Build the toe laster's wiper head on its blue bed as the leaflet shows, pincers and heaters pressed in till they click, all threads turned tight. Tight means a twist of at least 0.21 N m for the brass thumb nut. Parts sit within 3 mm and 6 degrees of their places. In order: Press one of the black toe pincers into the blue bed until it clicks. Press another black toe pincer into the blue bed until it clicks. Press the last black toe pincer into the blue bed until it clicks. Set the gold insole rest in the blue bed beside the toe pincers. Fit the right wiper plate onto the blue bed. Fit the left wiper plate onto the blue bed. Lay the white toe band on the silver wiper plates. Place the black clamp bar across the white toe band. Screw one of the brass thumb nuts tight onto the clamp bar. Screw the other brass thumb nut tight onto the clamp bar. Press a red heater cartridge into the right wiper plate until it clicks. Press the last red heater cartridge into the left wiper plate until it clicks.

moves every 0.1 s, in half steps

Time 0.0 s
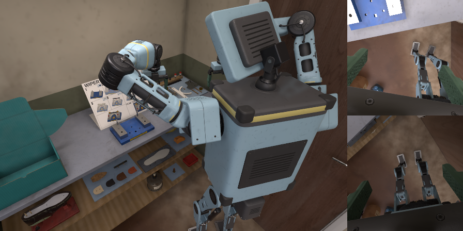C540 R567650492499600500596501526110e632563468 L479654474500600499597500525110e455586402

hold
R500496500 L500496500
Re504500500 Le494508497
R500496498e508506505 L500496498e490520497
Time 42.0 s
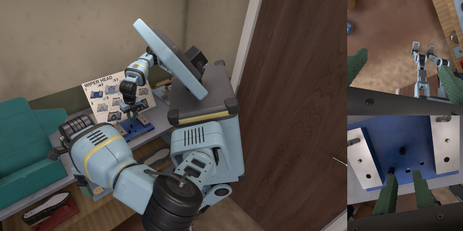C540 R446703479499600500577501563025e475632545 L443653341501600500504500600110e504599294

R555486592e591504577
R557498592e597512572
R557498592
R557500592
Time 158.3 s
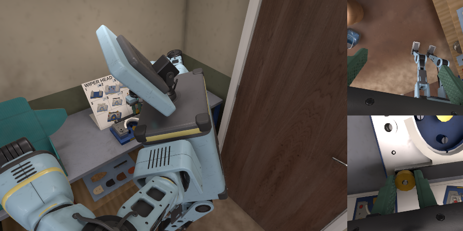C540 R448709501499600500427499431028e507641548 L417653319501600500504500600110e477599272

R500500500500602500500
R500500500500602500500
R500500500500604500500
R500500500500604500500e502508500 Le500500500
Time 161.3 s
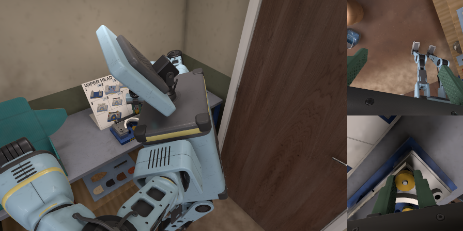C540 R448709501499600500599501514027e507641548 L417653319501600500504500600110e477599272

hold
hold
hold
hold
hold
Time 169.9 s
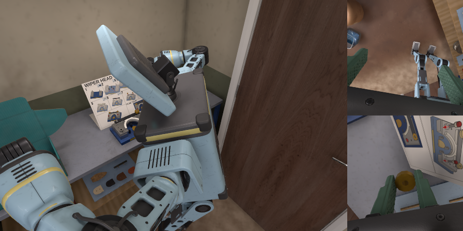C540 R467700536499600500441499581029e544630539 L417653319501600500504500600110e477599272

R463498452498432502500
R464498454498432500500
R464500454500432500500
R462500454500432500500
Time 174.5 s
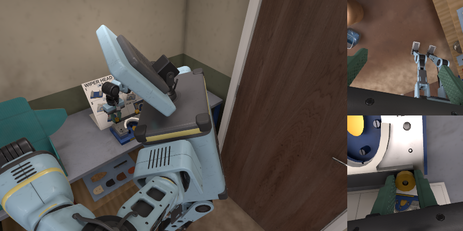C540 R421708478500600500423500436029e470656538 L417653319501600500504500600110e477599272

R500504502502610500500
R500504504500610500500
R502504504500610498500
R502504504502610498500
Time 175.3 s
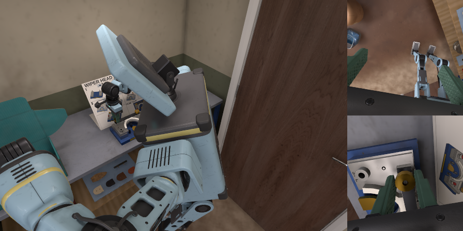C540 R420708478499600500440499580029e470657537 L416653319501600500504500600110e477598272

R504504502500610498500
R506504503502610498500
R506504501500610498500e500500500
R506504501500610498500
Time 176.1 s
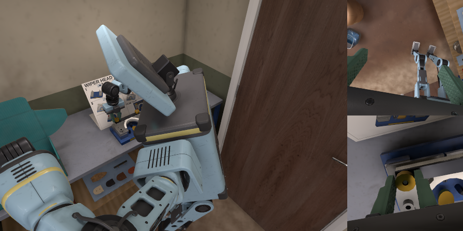C540 R421708479499600501583500556029e470659537 L416653320501600500504500600110e477598272

R504502498500610498500
R504502498500602498500
R502502498500564498500
R502502498500524498500
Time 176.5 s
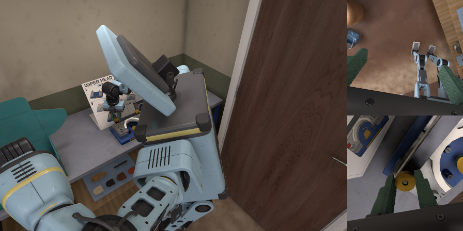C540 R421708479499600501600501492029e470660537 L417653319501600500504500600110e477598272

hold
hold
R502502496500500498510
R502502496500500498507
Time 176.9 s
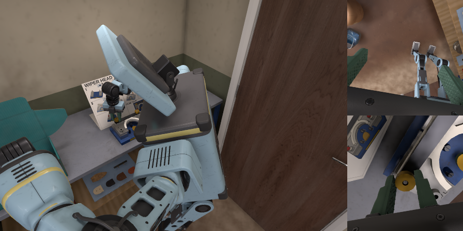C540 R421708479500600501599500490034e470660537 L417653319501600500504500600110e477598272

hold
hold
R500500502500492500500
R500500502498456500500
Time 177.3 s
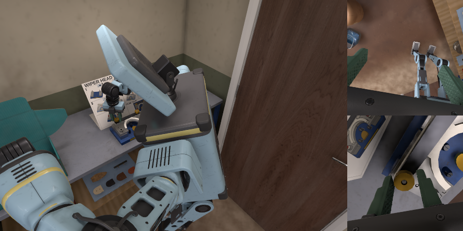C540 R421708479500600501600500492036e470660537 L417653319501600500504500600110e477598272

R500500500498416500500
R500500500500396500500e500490502
R500500500500392500500
R498500500498390500500
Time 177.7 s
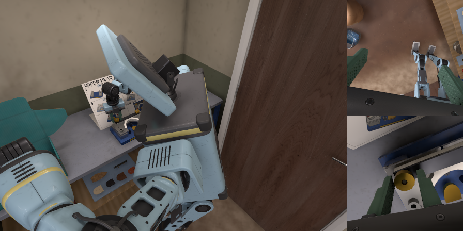C540 R421708479500600501581500558036e470658537 L417653319501600500504500600110e477598272

R500502500498390500500
R500500502500392500500
R500500500500394500500
R500500500500392500500e498490502
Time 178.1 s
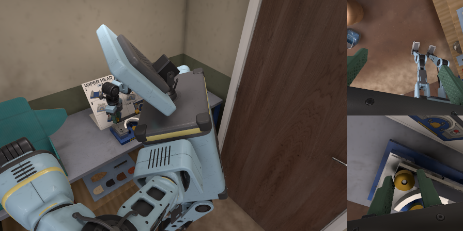C540 R421708479500600500513500599036e470658537 L417653319501600500504500600110e477598272

R500500500500392500500
R500498500500392500500
R500498500498392500500
R500500500498392500500
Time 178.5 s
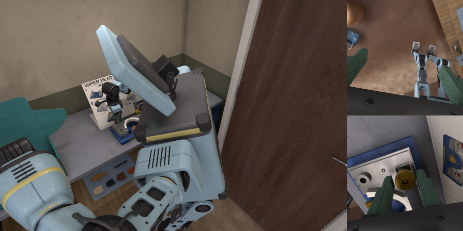C540 R421708479500600500445499584036e470657538 L417653319501600500504500600110e477598272

R500500502500392500500
R500500500500392500500e498492500
R500500500500392500500
R500500500500392500500
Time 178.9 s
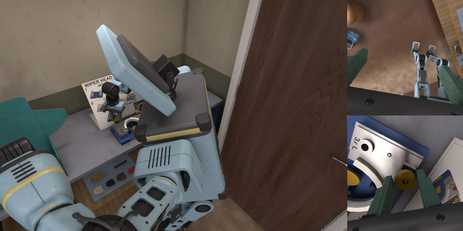C540 R421708479500600500402500518036e470656538 L417653319501600500504500600110e477598272

R500500500498392500500
R500500500498392500500
R500500500500392500500
R500500500500392500500e498492502
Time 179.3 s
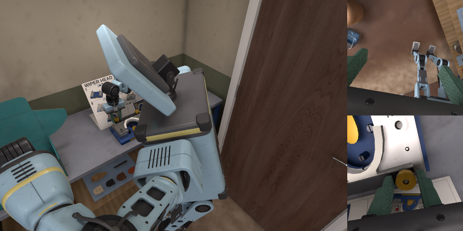C540 R421708479500600500426500433036e470656538 L417653319501600500504500600110e477598272

R500500500500392500500
R500500500498392500500
R500500500498392500500
R500500502500394500500
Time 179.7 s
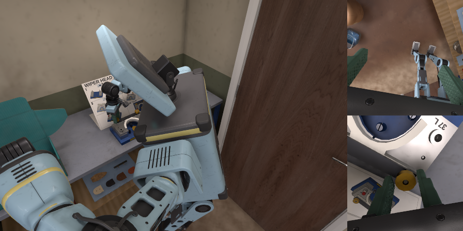C540 R421708479500600500497500400036e470655538 L417653319501600500504500600110e477599272

R500500500500400500500e498492500
R500500500500436500500
hold
hold
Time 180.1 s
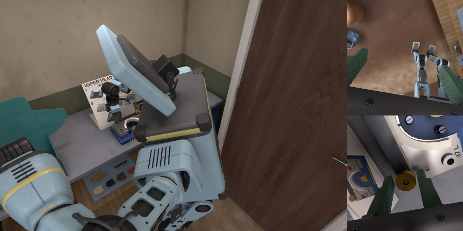C540 R421708479500600501545501410036e470654538 L417653319501600500504500600110e477598272

R500500500500500500464
hold
hold
hold
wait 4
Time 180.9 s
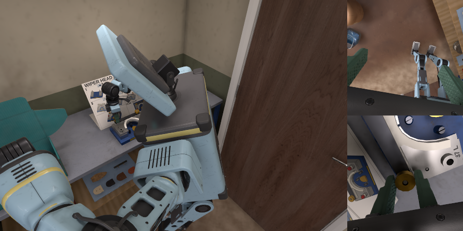C540 R421708479500600501545500411029e469654538 L417653319501600500504500600110e477598272

R500500500500508500500
R500500500500546500500
R500500500500586500500
R498500502500604500500
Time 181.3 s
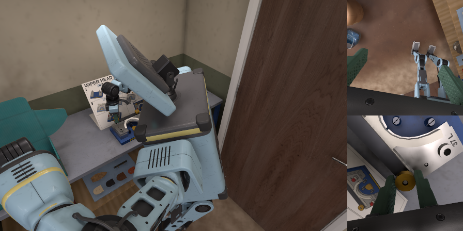C540 R421708479500600500513500401029e470654538 L417653319501600500504500600110e477598272

R498500502500608500500
R498500502502608500500
R500500502502608500500e500498500
R500500502502610500500
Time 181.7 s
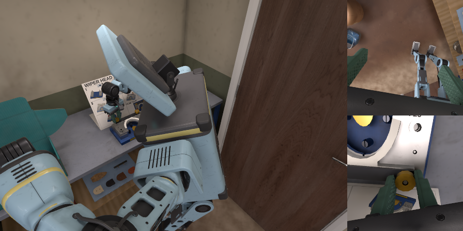C540 R421708478500600500437500422029e470655538 L417653319501600500504500600110e477598272

R500500504502610500500
R500500504502608500500
R500500504502608498500
R500500504502608498500e498498500
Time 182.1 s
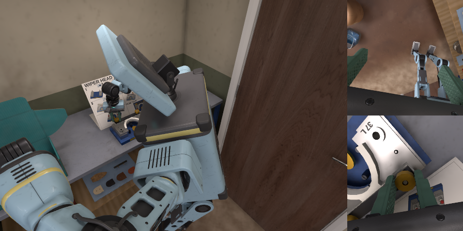C540 R421708478500600499400499492029e470656538 L417653319501600500504500600110e477598272

R502500504502610498500
R502500504502610498500
R502500504502608498500
R502500504502608498500
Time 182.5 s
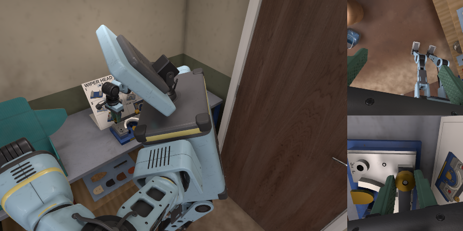C540 R421708478499600500426500567029e470657538 L416653319501600500504500600110e477598272

R504500504502608498500
R504500502502608498500e500498502
R504500502502610498500
R504500502500608498500
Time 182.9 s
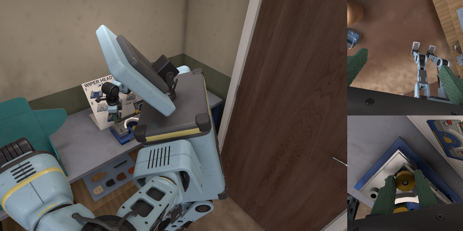C540 R420708479499600500498500600029e470657538 L416653319501600500504500600110e477599272

R504500502500608500500
R504500502502608498500
R504500500502608498500
R504500500502608500500e500500500
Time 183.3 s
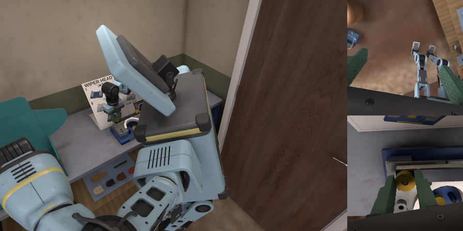C540 R421708479499600500571500570029e470659537 L416653319501600500504500600110e477599272

R504500500500608500500
R502500500500608498500
R502500500500602498500
R502500500500564500500
